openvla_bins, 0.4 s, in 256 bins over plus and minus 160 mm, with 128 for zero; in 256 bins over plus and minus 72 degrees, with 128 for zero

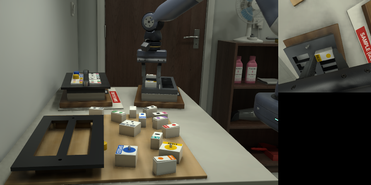R 46 -46 1118, -3 97 22, -100 -4 4, 44. Base. Camera 308, 2 -97 -23

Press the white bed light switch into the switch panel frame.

129 144 132 128 128 128 78 128 128 128
